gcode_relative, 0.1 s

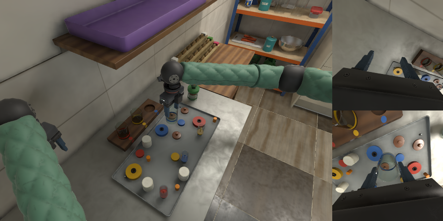R 882 -250 132, -1 0 -100, -13 -99 1, 57. L 1060 198 205, 1 0 -100, 18 -98 0, 75. Base. Camera 599 232 725, 37 -57 -73, -84 -54 -1

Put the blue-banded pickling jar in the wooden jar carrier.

T1 G91 G1 X24.6 Y-4.7 Z0.1 A0.0 B0.0 C1.0 S52.3
